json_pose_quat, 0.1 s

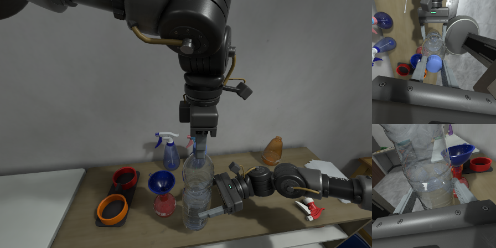R 411 -4 151, -30 93 -21, 95 31 -1, 77. L 412 3 375, -1 0 -100, -100 -7 1, 31. Camera 130 8 629, 83 8 -56, 10 -100 0
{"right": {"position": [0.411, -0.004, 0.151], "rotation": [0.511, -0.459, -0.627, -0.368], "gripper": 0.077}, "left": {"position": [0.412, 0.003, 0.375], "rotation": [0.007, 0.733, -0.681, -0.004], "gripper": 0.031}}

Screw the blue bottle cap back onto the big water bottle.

{"right": {"position": [0.411, -0.004, 0.153], "rotation": [0.528, -0.424, -0.648, -0.349], "gripper": 0.071}, "left": {"position": [0.411, 0.003, 0.376], "rotation": [0.008, 0.546, -0.838, -0.002], "gripper": 0.000}}
